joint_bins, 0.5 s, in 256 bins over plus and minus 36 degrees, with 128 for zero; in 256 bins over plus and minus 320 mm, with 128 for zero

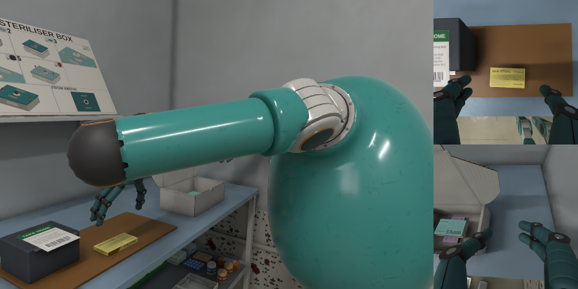R joints 27 34 10 118 -142 96 -83, 514 -334 162, 64 11 -76, 17 -99 0, 44, tips 0 -31 145, 12 30 147, -12 30 147. L joints 56 68 -48 117 -117 86 -31, 464 270 110, 30 4 -95, 2 -100 -4, 116, tips 0 68 146, 12 -66 146, -12 -66 146. Torso joints 484. Base. Camera -129 742 398, 54 -83 -14, -84 -55 5

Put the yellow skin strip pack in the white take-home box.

128 128 128 128 128 128 128 90 128 128 128 128 128 128 128 128 128 121 121 122 120 116 119 126 236 128 128 128 128 128 128 128 128 128 128 128 128 128
